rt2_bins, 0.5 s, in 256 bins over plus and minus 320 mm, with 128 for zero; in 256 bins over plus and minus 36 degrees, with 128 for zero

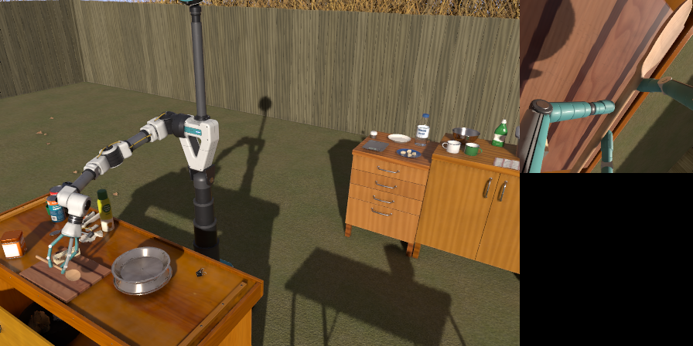R 857 -105 960, 50 1 -87, 87 1 50, 51, tips 0 5 193, 39 23 200, -39 23 200. Base. Camera 1619 1344 2081, -78 -46 -42, -52 86 1

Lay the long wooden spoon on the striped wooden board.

0 129 128 126 128 128 128 179 128 128 128 128 128 128 128 128 128 128 128 128
